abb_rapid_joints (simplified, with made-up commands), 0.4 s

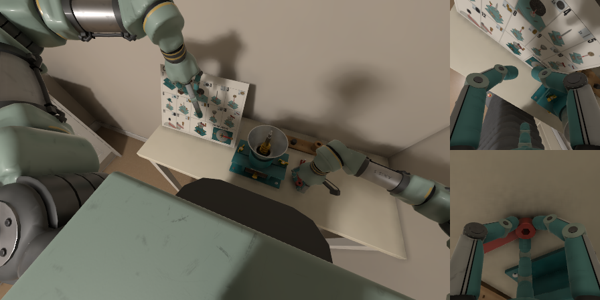R joints 63 43 -90 113 -146 97 105, 412 -190 16, 0 0 -100, -46 89 0, 23, tips 0 -18 146, 17 10 146, -18 10 146. L joints 118 60 -109 123 -123 98 13, 471 304 300, 31 6 -95, 90 -35 28, 78, tips 0 19 146, 17 -10 147, -90 -52 134. Torso joints 476. Base. Camera 90 26 637, 49 20 -85, 37 -93 0
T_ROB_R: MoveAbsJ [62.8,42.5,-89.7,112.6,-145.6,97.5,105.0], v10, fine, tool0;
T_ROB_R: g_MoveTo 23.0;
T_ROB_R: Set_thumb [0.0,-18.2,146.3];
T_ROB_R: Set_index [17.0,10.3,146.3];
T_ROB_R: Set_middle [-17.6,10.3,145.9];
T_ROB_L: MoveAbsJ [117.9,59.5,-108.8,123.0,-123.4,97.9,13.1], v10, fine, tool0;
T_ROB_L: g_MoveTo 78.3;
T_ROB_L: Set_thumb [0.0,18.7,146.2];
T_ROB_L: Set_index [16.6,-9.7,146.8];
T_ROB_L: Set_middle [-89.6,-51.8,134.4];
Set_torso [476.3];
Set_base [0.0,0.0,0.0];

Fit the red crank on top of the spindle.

T_ROB_R: MoveAbsJ [65.3,43.1,-89.7,114.5,-144.1,99.3,103.1], v30, fine, tool0;
T_ROB_R: g_MoveTo 6.0;
T_ROB_R: Set_thumb [0.0,3.5,134.6];
T_ROB_R: Set_index [-9.4,-5.2,128.2];
T_ROB_R: Set_middle [8.8,-5.3,128.6];
T_ROB_L: MoveAbsJ [117.9,59.6,-108.8,123.1,-123.4,97.9,13.1], v10, fine, tool0;
T_ROB_L: g_MoveTo 78.5;
T_ROB_L: Set_thumb [0.0,18.5,145.8];
T_ROB_L: Set_index [16.9,-9.6,146.8];
T_ROB_L: Set_middle [-89.9,-52.2,134.1];
Set_base [-0.1,-0.1,0.0];
